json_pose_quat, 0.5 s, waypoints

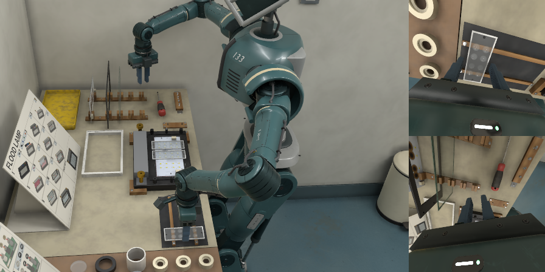R 401 -368 178, 1 -1 -100, -90 -44 0, 20. L 291 317 33, 1 0 -100, 1 -100 0, 59. Base. Camera 428 1299 1124, -14 -79 -59, -99 13 7
{"right": {"position": [0.401, -0.368, 0.178], "rotation": [0.000, 0.848, -0.529, 0.005], "gripper": 0.020}, "left": {"position": [0.291, 0.317, 0.033], "rotation": [0.002, -1.000, -0.006, -0.004], "gripper": 0.059}, "base": [0.000, 0.000, 0.000]}

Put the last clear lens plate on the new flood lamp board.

{"left": {"position": [0.291, 0.317, 0.023], "rotation": [0.001, -1.000, -0.005, -0.005]}}
